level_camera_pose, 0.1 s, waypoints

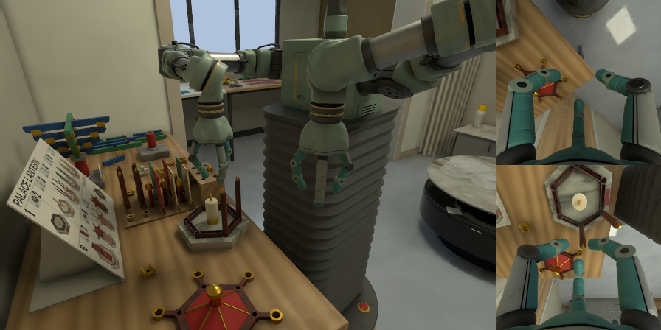R -88 315 646, 0 100 0, 100 0 -4, 35, tips 0 -25 146, 22 13 146, -22 13 146. L 141 292 511, 0 100 0, 96 0 28, 62, tips 0 39 147, 33 -20 147, -34 -19 147. Base. Camera 532, -1 41 91, 100 2 0
R478579411500600500600500496035t500500500i500500500m500500500 L535573378500600500596500528062t500500500i500500500m500500500 B500500500

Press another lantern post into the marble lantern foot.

R454575426500600501600500497039t500499500i503501500m498500501 L535573378500600500596500529062
